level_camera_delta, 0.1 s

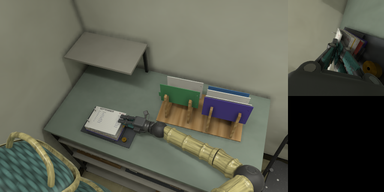R -246 1137 672, -92 10 38, 9 100 -3, 3. Base. Camera 1213, -9 80 59, 99 11 0

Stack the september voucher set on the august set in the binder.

R500500500500500500515
